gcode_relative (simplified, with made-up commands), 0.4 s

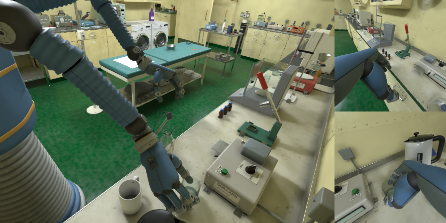R 944 -327 942, 67 0 -74, 0 -100 0, 56, tips 27 33 198, 37 114 200, 6 117 200, -22 111 194. L 898 183 1044, 25 -59 -77, -92 -39 0, 104, tips 26 -9 198, 37 -139 200, 7 -140 200, -22 -141 194. Camera 801 -706 1541, 8 83 -56, 100 -5 6

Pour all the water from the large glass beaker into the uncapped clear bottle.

T1 G91 G1 X-16.4 Y31.0 Z31.4 A-4.1 B2.2 C4.6 S41.5
T1 M100 (thumb) -0.9 1.0 -0.4
T1 M100 (index) 0.1 -2.7 -0.5
T1 M100 (middle) 0.8 -2.4 -0.3
T1 M100 (ring) 0.0 -1.9 0.0
T2 G91 G1 X-0.1 Y-0.4 Z0.2
